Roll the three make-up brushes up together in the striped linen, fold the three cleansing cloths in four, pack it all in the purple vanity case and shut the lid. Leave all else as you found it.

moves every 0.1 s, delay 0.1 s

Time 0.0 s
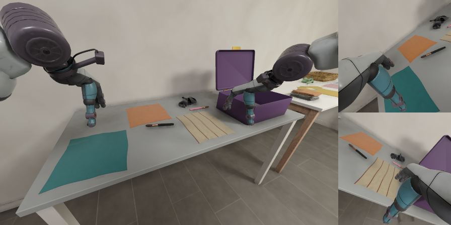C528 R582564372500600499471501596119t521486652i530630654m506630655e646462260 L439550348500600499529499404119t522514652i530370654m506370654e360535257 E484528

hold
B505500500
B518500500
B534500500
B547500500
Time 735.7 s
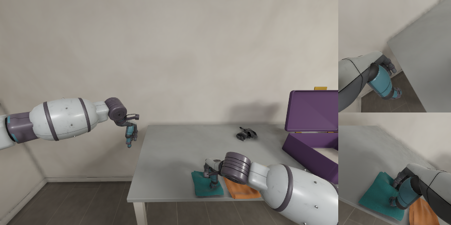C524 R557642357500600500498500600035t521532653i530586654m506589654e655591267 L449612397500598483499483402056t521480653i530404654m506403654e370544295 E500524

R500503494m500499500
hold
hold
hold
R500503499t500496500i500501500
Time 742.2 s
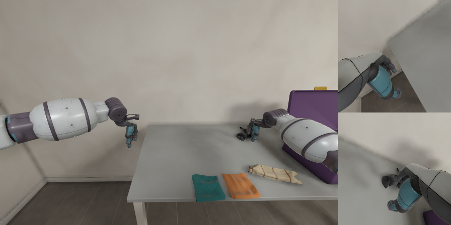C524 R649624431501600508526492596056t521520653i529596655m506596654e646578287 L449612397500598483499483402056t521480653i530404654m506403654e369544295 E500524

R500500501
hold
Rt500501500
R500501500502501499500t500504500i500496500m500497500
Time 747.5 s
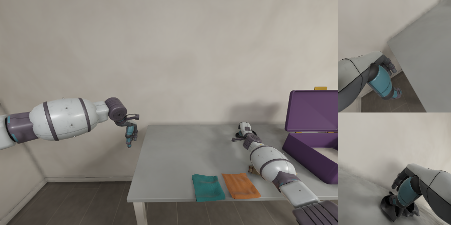C524 R648634464526567570523426563023t521537653i530580655m506581654e617607296 L449612397500598483499483402056t521480653i530404654m506403654e369544295 E500524

Rt500501501i500497501m500496501
Rt500502500i500498500m500499500
Rt501510498i500493498m500497499
Rt500501500i500498500m500497500
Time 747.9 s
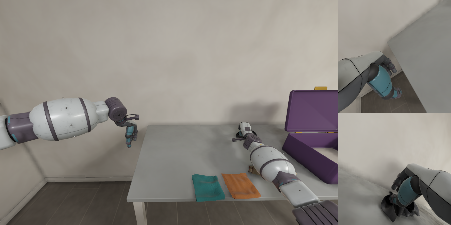C524 R648634464526567570523426563018t521539653i530577655m506578655e617607296 L449612397500598483499483402056t521480653i530404654m506403654e370544295 E500524

Rt500503500i500497500m500495500
Rm500496500
Rt500505499i500497499m500499499
Rt500499500i500499500m500499500
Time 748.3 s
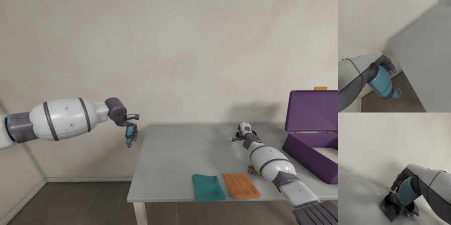C524 R648634464526567570523426563010t522543653i530573654m506574654e617607296 L449612397500598483499483402056t521480653i530404654m506403654e370544295 E500524

Rt500501500
Rt501507498i500495499m500497499
Rt500499501i500500501m500499500
Rt499500500i500499500
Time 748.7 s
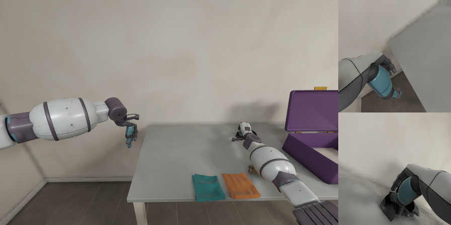C524 R648634464526567570523426563006t522546652i530571654m506572654e617607296 L449612397500598483499483402056t521480653i530404654m506403654e370544295 E500524

Rt500506498i500496498m500497499
Rt502518493i500488495m500493497
Rt503522492i500486495m500492497
Rt499493503i500505502m500500502
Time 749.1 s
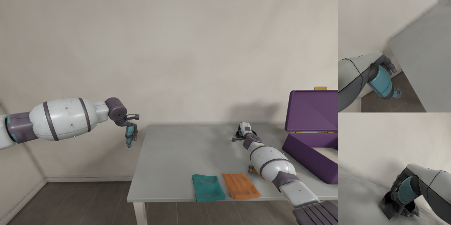C524 R648634464526567570523426563000t522550651i530568653m506569653e617607296 L449612397500598483499483402056t521480653i530404654m506403654e370544295 E500524

Rt499491503
Rt501502500i499497499m500500501
Rt502517494i499488496m500495498
Rt503525490i499483493m500493496
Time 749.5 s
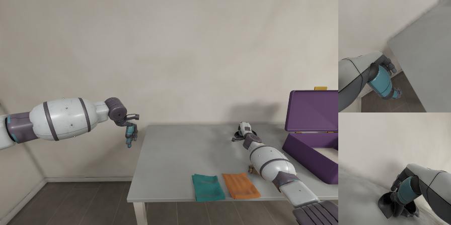C524 R648634464526567570523426563002t521546653i530570654m506568654e617607296 L449612397500598483499483402056t521480653i530404654m506403654e370544295 E500524

Rt499495501i500503501m500499501
Rt500495502i501502501m500502501
Rt501505499i501496499m500499500
Rt502518493i500488495m500495497
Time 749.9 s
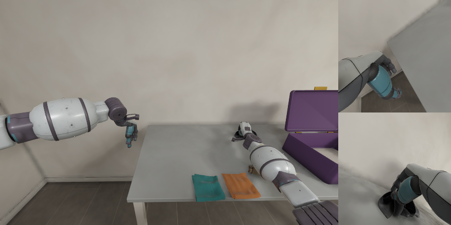C524 R648634464526567570523426563000t521549652i529569654m506566654e617607296 L449612397500598483499483402056t521480653i530404654m506403654e370544295 E500524

Rt503523491i499485494m500493497
hold
hold
Rm501494497
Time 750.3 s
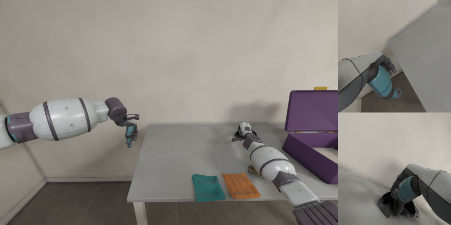C524 R648634464526567570523426563000t521553651i529567654m506564653e617607296 L449612397500598483499483402056t521480653i530404654m506403654e369544295 E500524

Ri500485494
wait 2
R500490500498499500500
R499479498497498501500
R498467496495497502500
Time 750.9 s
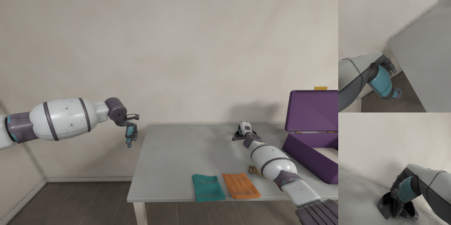C524 R648631463526568569523426564000t521553651i530566654m506564653e618606295 L449612397500598483499483402056t521480653i530404654m506403654e370544295 E500524

R496464494494496502500
R494459493493495502500
R492461492493495502500e534459493
R490461491493495503500
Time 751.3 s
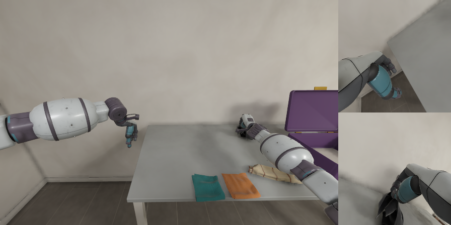C524 R645616461521574564521433571000t521553651i530567654m506564653e632594293 L449612397500598483499483402056t521480653i530404654m506403654e369544295 E500524

R489462491493494503500
R489466491494495502500
R489470492495496502500
R490477494496496502500
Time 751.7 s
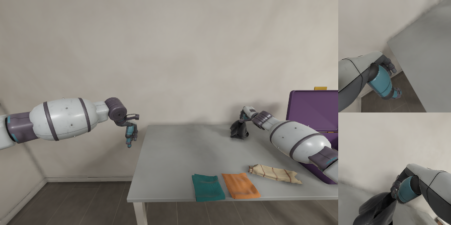C524 R641602457515580559518440578000t521554651i530567654m506564653e642579290 L449612397500598483499483402056t521480653i530404654m506403654e370544295 E500524

R493482496497497501500
R497491497
hold
hold
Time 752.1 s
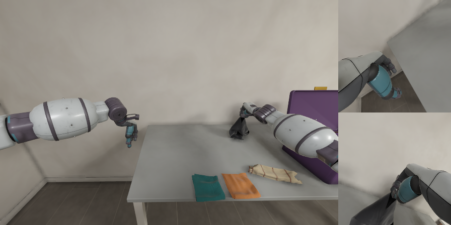C524 R638596455512582556516443580000t521554651i530567654m506564653e645574289 L449612397500598483499483402056t521480653i530404654m506403654e370544295 E500524

hold
hold
hold
hold
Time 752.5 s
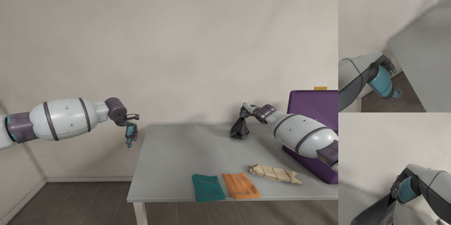C524 R638596455512582556516443580000t521554651i530567654m506564653e645574289 L449612397500598483499483402056t521480653i530404654m506403654e370544295 E500524

hold
hold
hold
hold
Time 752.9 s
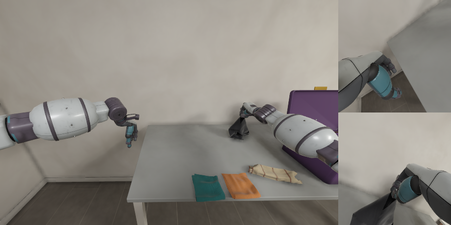C524 R638596455512582556516443580000t521554651i530567654m506564653e645574289 L449612397500598483499483402056t521480653i530404654m506403654e369544295 E500524

hold
hold
hold
hold
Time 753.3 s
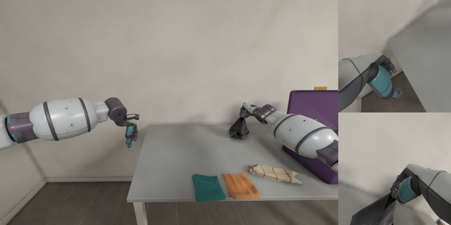C524 R638596455512582556516443580000t521554651i530567654m506564653e645574289 L449612397500598483499483402056t521480653i530404654m506403654e370544295 E500524

hold
hold
hold
hold
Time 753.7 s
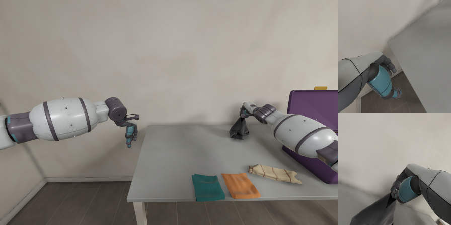C524 R638596455512582556516443580000t521554651i530567654m506564653e645574289 L449612397500598483499483402056t521480653i530404654m506403654e370544295 E500524

hold
hold
hold
R497490498498499500500 L501498500500500497500t500497500i500503500m500503500
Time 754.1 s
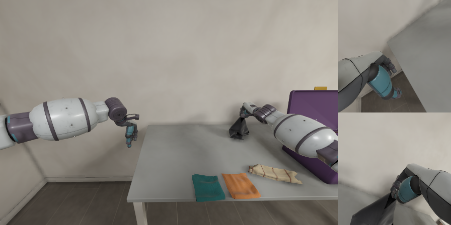C524 R638596455512582556516443580000t521554651i530567654m506564653e645574289 L449612397500598483499483402056t521480653i530404654m506403654e369544295 E500524

R495478496497498501500 L502496501500500493500t500495500i500505500m500505500
R491464494496497501500e507475500 L502494501501500488500m500505500
R488458492494496501500 L503493501501500485500t500498500i500501500m500501500
R485454491494496501500 L503493501501500485500t501490499i500506499m500503499
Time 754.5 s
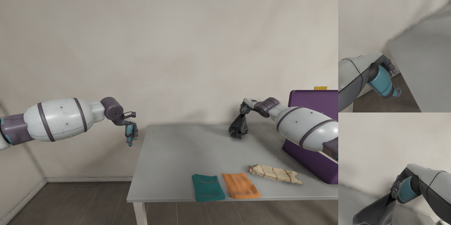C524 R635586453509584553514446583000t521554651i530567654m506564653e647569289 L450610397512598483497484401047t521476653i530409654m506408654e367546293 E500524

R484458490494496501500 L504493503501500484500t500499500i500501500m500501500
R482463490493496501500 L506494503501500484500t500495500i500504500m500503500
R482465490493496501500 L506494503501500484500t499503501i500498501m500500501
R479467489494495501500e499481504 L506494502501500484500e492509490
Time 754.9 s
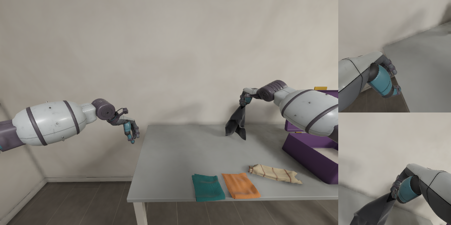C524 R629569448506589545510455589000t521554651i530567654m506564653e648559291 L453606398533593485493486401040t522471653i530412654m506410654e363550289 E500524

R477469488495495501500e500482502 L506495502501499484500t500503500
R475471487495496501500 L507494502501499484500
R472473486495496500500 L507496502501500485500
R468474485496495500500 L508496502501500485500
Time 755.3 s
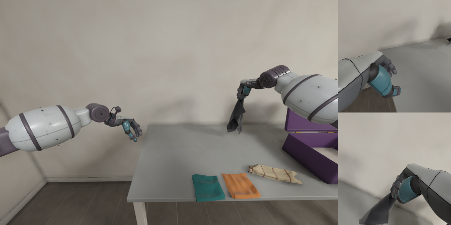C524 R618556442502592539505461592000t521554651i530567654m506564653e648552292 L457604399553584487491490401044t521474653i530410655m506410655e361555285 E500524

R467476485496495500500 L508497502501500484500
R465476484495495500500 L509497503501499484500
R464477484495495500500e495486505 L509497503501499484500
R462478483495495501500 L510498503500499484500
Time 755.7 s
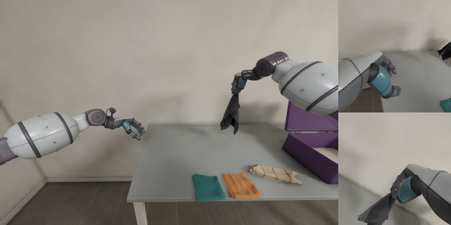C524 R604546435500594533498467594000t521554651i530567654m506564653e646547294 L462601400570570488490493401044t521474653i530410655m506410655e360562283 E500524

R462480483495496501500 L510499502499500484500
R461483484495496500500 L512499502499500484500e504520499
R462485484495495500500 L512498503499499484500
R461486484496495500500 L513498503499499484500
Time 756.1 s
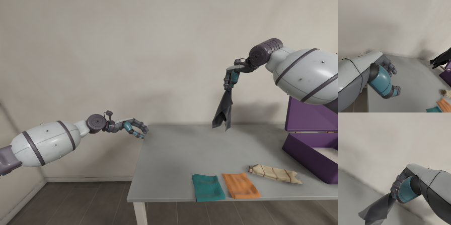C524 R588538428498596527492473596000t521554651i530566654m506564653e643542297 L467600402584552488489495401044t521474653i530410655m506410655e361570282 E500524

R462487484496495500500e490489509 L514499503500499484500
R462489484497496500500e490489509 L514500503500499484500
R462489484498496500500e490490509 L515499503499499484500
R461491484498496500500e490493508 L516500502499499485500
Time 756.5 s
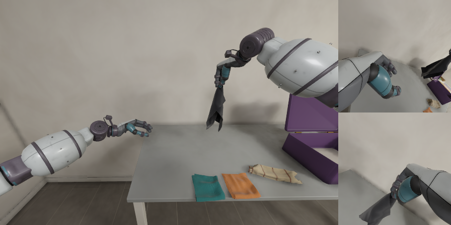C524 R572533420497597523486477596000t521554651i530566654m506564653e639539300 L473598403594532489490497401044t521474653i530410655m506410655e365581282 E500524

R461491484497496500500 L517500502499500485500
R460490484497495500500 L517499503500500484500
R461495485497495500500 L517503503499499484500
R463494487498496500500 L517501503499499485500
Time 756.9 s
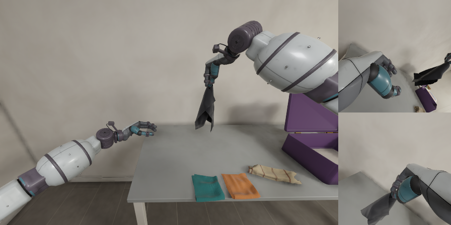C524 R555530414496598519479480596000t521554651i530566654m506564653e634537305 L480598405599510490490499401044t521474653i530410655m506410655e373596282 E500524

R468495488498497500500e489494508 L515500502499499488500
R474497490499498500500e491493506 L512501501500500490500e521530498
R482499492499498500500 L509501501500500493500e519526497
R490497496 L505499501500500496500
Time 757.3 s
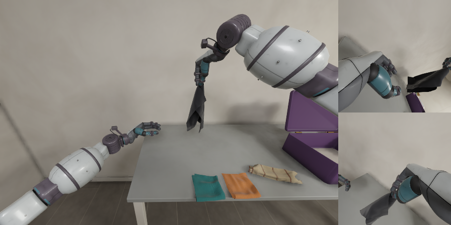C524 R542528408496598517476482595000t521554651i530566654m506564653e629534308 L486596405599494490490500400044t521474653i530410655m506410655e382609281 E500524

hold
hold
hold
hold
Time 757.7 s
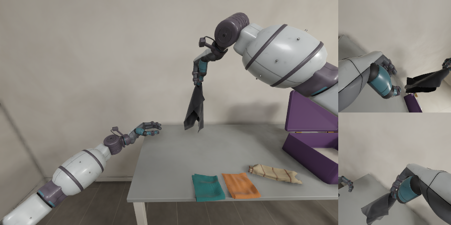C524 R541527408495598517475483595000t521554651i530566654m506564653e628533309 L486596405599492490490500400044t521474653i530410655m506410655e385612281 E500524

hold
hold
hold
hold
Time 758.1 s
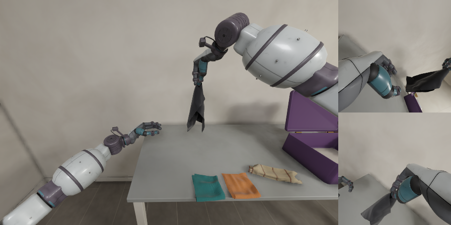C524 R541527408495598517475483595000t521554651i530566654m506564653e628533309 L486596405599491490490500400044t521474653i530410655m506410655e385612281 E500524

hold
hold
hold
hold
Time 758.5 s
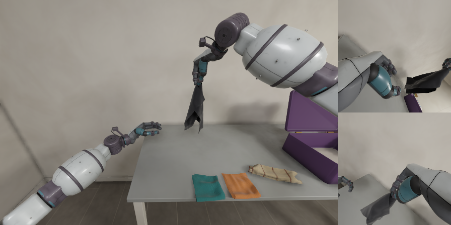C524 R541527408495598517475483595000t521554651i530566654m506564653e628533309 L486596405599492490490500400044t521474653i530410655m506410655e385612281 E500524

hold
hold
hold
hold
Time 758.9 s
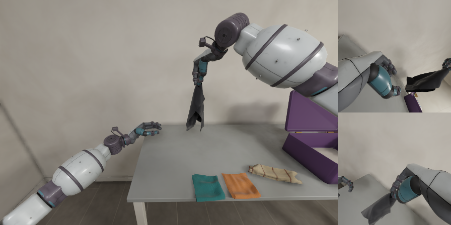C524 R541527408495598517475483595000t521554651i530566654m506564653e628533309 L486596405599492490490500400044t521474653i530410655m506410655e385612281 E500524

hold
hold
hold
hold
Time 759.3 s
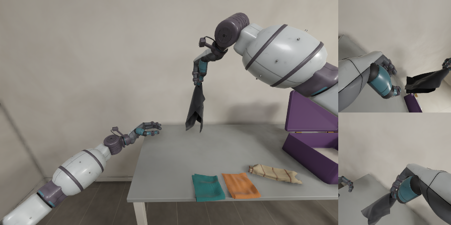C524 R541527408495598517475483595000t521554651i530566654m506564653e628533309 L486596405599492490490500400044t521474653i530410655m506410655e385612281 E500524

hold
hold
hold
hold
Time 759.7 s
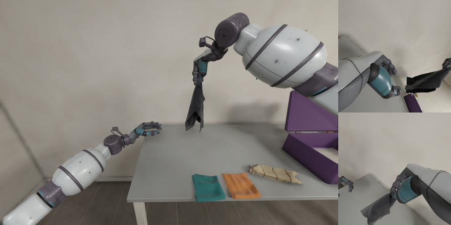C524 R541527408495598517475483595000t521554651i530566654m506564653e628533309 L486596405599492490490500400044t521474653i530410655m506410655e385612281 E500524

hold
hold
hold
hold
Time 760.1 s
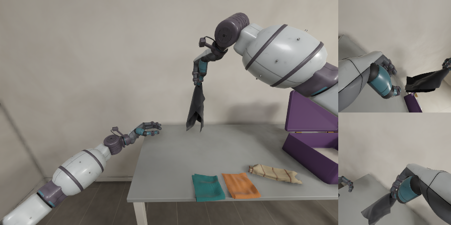C524 R541527408495598517475483595000t521554651i530566654m506564653e628533309 L486596405599492490490500400044t521474653i530410655m506410655e385612281 E500524

hold
hold
hold
hold
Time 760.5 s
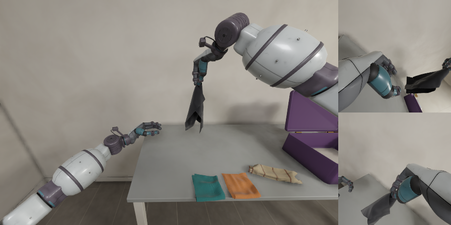C524 R541527408495598517475483595000t521554651i530566654m506564653e628533309 L486596405599492490490500400044t521474653i530410655m506410655e385612281 E500524

hold
hold
hold
hold
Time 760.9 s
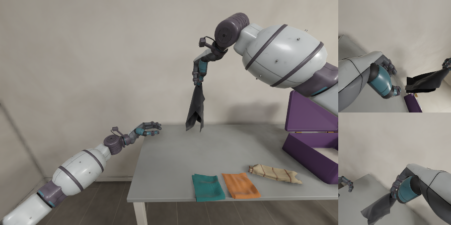C524 R541527408495598517475483595000t521554651i530566654m506564653e628533309 L486596405599492490490500400044t521474653i530410655m506410655e385612281 E500524

hold
hold
hold
hold
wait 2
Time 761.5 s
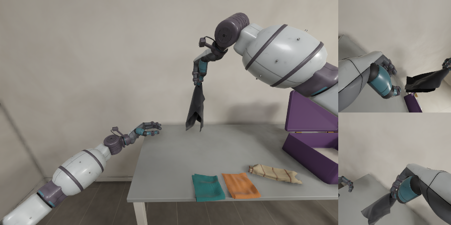C524 R541527408495598517475483595000t521554651i530566654m506564653e628533309 L486596405599492490490500400044t521474653i530410655m506410655e385612281 E500524

hold
hold
hold
L504501495502496499500
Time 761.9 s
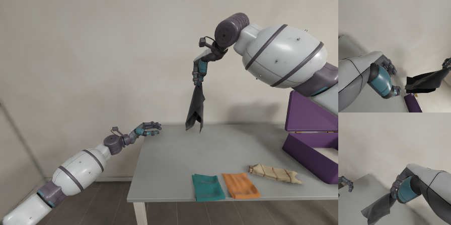C524 R541527408495598517475483595000t521554651i530566654m506564653e628533309 L486596405599492490490500400044t521474653i530410655m506410655e385612281 E500524

L509503489503493497500
R500500499 L515505484505490496500
L518503483507488495500
L521504484507486494500
